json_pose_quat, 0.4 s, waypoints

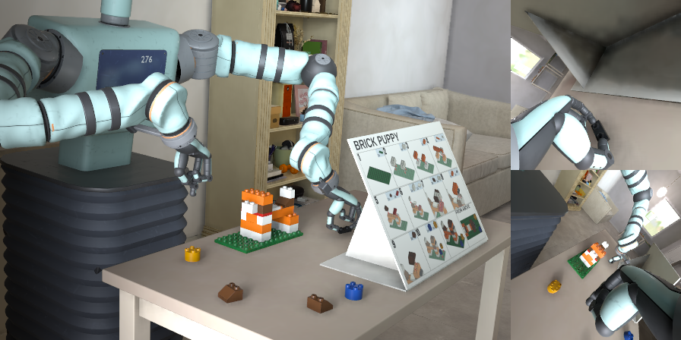R 400 -98 162, 1 0 -100, -1 100 0, 0, tips 18 37 68, 14 40 105, 5 36 62. L 479 326 11, 0 0 -100, -47 -88 0, 16, tips 14 -18 91, 14 -58 92, 5 -36 54. Base. Camera 1217 -941 467, -61 76 -22, 77 63 5
{"right": {"position": [0.400, -0.098, 0.162], "rotation": [0.004, -0.005, 1.000, -0.001], "gripper": 0.000, "thumb": [0.018, 0.037, 0.068], "index": [0.014, 0.040, 0.105], "middle": [0.005, 0.036, 0.062]}, "left": {"position": [0.479, 0.326, 0.011], "rotation": [0.001, 0.971, -0.241, 0.000], "gripper": 0.016, "thumb": [0.014, -0.018, 0.091], "index": [0.014, -0.058, 0.092], "middle": [0.005, -0.036, 0.054]}, "base": [0.000, 0.000, 0.000]}

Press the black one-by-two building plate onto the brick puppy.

{"right": {"rotation": [0.004, -0.005, 1.000, 0.000], "middle": [0.005, 0.036, 0.063]}, "left": {"position": [0.475, 0.320, 0.063], "rotation": [0.001, 0.933, -0.361, 0.000], "gripper": 0.001, "thumb": [0.014, -0.026, 0.089], "index": [0.015, -0.048, 0.088], "middle": [0.005, -0.037, 0.053]}}
